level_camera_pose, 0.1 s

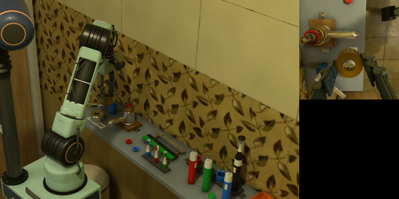R -150 1019 1785, 0 100 0, -56 0 -83, 51. Base. Camera 1181, 2 50 86, 100 -3 0
R463755696500600500444500417051 B500500500

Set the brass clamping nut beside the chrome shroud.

R459766695499600499423499436038
